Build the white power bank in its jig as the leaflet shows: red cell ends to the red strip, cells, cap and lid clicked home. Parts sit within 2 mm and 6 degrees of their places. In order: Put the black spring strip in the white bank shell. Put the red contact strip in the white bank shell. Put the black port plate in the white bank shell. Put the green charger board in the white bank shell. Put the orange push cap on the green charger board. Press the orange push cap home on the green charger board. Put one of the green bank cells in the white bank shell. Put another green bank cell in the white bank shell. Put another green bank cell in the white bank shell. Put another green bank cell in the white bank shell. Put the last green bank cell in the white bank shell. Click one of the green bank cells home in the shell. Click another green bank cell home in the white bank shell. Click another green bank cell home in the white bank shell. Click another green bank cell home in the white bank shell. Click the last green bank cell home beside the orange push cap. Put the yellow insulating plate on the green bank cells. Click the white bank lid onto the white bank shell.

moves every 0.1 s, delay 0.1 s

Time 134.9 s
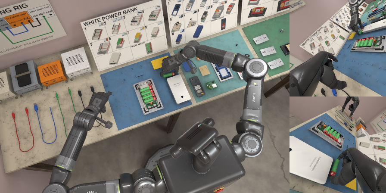C571 R528809395500600500403500475040t515508624i515582626m506544569r490540561l479540555e618747369 L448793349509597524467526409050t515497625i516409625m507456574r490460566l478461559e414747240

R490477494500499500500e492487500
R481480489500498500500m500500497r500500497l500501498e486489501
R472486485500498500500e478492503
R463492481500497500500t500516499m500500497r499501498l500501498e471495503
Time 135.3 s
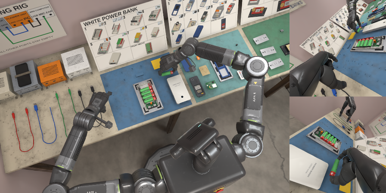C571 R522802392500600500404500473040t515508624i515582626m506544566r491540559l479540553e612743370 L448793348509597524467526409050t515497625i516409625m507456574r490460566l478461559e414747241

R457496478500497500500e464497503
R456500476500496500500e461498502
R459503477500496501500t501516499m500501499r500501499l500501499e462501501
R466504481501497501500
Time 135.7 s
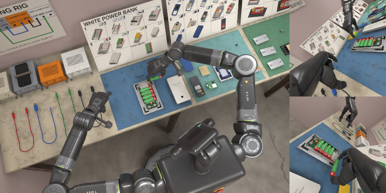C571 R505802384501600500405501468040t514508624i515582626m506544564r490541557l478541552e598742370 L448793348509597524467526409050t515497625i516409625m507456574r490460566l478461559e414747241

R474505485
R484505490500499500500r500502499
R492503495
R497501498
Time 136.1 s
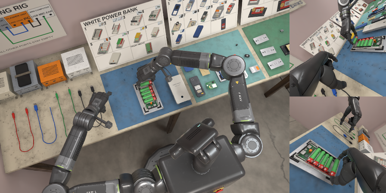C571 R495804379501600500406501466041t515508624i515582626m506545563r490543556l478542551e590743370 L448793348509597524467526409050t515497625i516409625m507456574r490460566l478461559e414747241

R500500499
hold
hold
R500500499
R499502499501499500500
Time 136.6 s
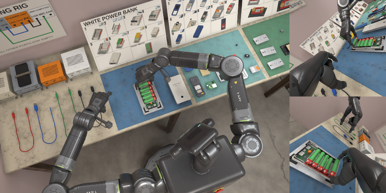C571 R494805379500600500406500466041t515508624i515582626m506545563r490543556l478542551e590744370 L448793348509597524467526409050t515497625i516409625m507456574r490460566l478461559e414747241

R499505499
R500507500
R501506500
R501503500
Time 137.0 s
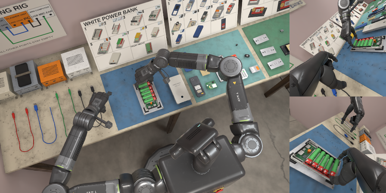C571 R494807379501600501406501465041t515508624i515582626m506545563r490543556l478542551e589745370 L448793348509597524467526409050t515497625i516409625m507456574r490460566l478461559e414747241

hold
R502500499
hold
hold
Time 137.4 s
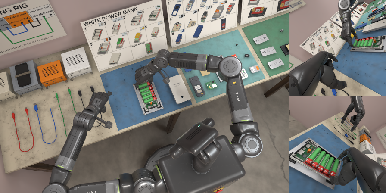C571 R494808379500600501406501465041t515508624i515582626m506545563r490543556l478542551e589745370 L448793348509597524467526409050t515497625i516409625m507456574r490460566l478461559e414747241

hold
Rt501515499i501485498
R501500499t501507500i501493500
R501501499t500499500i500501500
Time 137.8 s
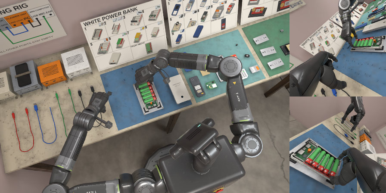C571 R494808378500600501406501465041t515508624i515583625m506545563r490543556l478542551e589746370 L448793348509597524467526409050t515497625i516409625m507456574r490460566l478461559e414747241

hold
R501499500t500498500i500502500
R501497500t500498500i500502500
R501494500500501500500t500497500i500503500
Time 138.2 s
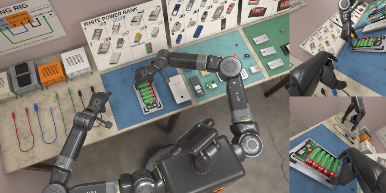C571 R494808379501600501406501465045t515505624i515585625m506545563r490543556l478542551e589746370 L448793348509597524467526409050t515497625i516409625m507456574r490460566l478461559e414747241

R501492500500503501500t500495500i500506500m500499504r500499502l500499501
R502492501500504501500t500497500m500500506r500498506l501498505
R502495502500504501500m500500506r500498504l500498504
R501498502500504501500m500500506r500498507l501498506
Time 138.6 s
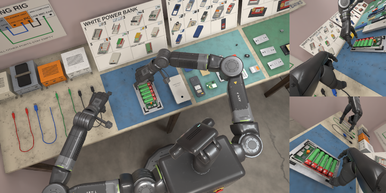C571 R494806379500600501405500469051t515502624i515591625m506544568r490541560l478540555e590744370 L448793348509597524467526409050t515497625i516409625m507456574r490460566l478461559e414747241

Rm500499505
Rm500499504r500499505l501500504
Rr500500502l500500502
hold
hold
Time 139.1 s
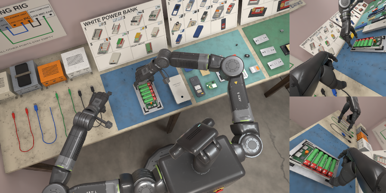C571 R494806379499600500404500472050t515502624i515591625m506543574r490540566l479539559e591744370 L448793348509597524467526409050t515497625i516409625m507456574r490460566l478461559e414747241

Rt502512501i503493501
Rt502513501
Rt502513501i503493501
Rt501508500i502493500
Rt501506499i503493500
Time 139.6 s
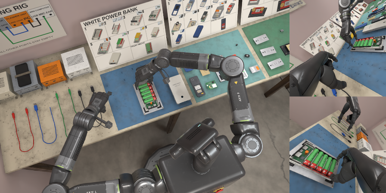C571 R494806379499600500404500471030t517517625i519581626m506543574r490540566l479539559e591744370 L448793348509597524467526409050t515497625i516409625m507456574r490460566l478461559e414747241

Ri502493500
Rt501503499i502494499
hold
Rt500501500
